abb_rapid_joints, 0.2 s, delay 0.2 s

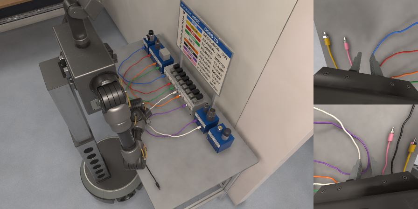R joints -1 27 -58 125 -9 -105 137, 260 -167 79, 20 -19 -96, -92 -37 -12, 26. L joints -29 8 13 127 2 -90 62, 247 410 81, 13 25 -96, 94 -35 3, 26. Torso joints 937. Base. Camera -49 -907 1437, 26 52 -82, 89 -45 0
T_ROB_R: MoveAbsJ [-0.6,26.6,-57.8,124.8,-8.6,-105.4,137.5], vmax, fine, tool0;
T_ROB_R: g_MoveTo 25.5;
T_ROB_L: MoveAbsJ [-29.5,8.2,12.9,127.0,1.9,-90.3,61.8], vmax, fine, tool0;
T_ROB_L: g_MoveTo 25.5;
Set_torso [936.6];
Set_base [0.0,0.0,0.0];

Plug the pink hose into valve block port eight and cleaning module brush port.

T_ROB_R: MoveAbsJ [-5.6,31.8,-58.2,127.3,-5.7,-107.8,151.1], vmax, fine, tool0;
T_ROB_L: MoveAbsJ [-36.7,11.8,13.3,126.5,4.6,-86.7,77.9], vmax, fine, tool0;
